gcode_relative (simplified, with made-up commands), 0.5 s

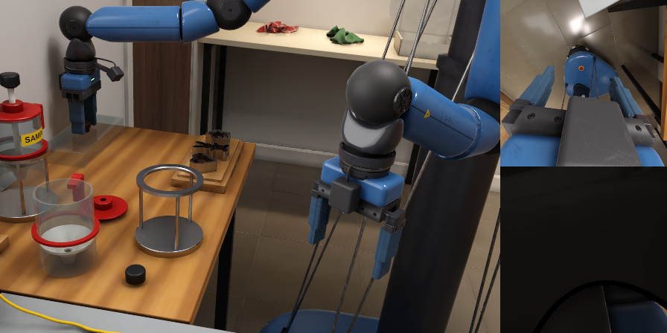R 619 -381 52, -1 0 -100, -50 -86 0, 50. L 339 296 110, 0 0 -100, 42 -91 0, 94. Base. Camera 715 796 507, -36 -83 -42, -93 37 8

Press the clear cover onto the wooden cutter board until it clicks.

T1 G91 G1 X0.1 Y0.3 Z-3.5 A-0.1 B-0.1 C0.0 S16.3
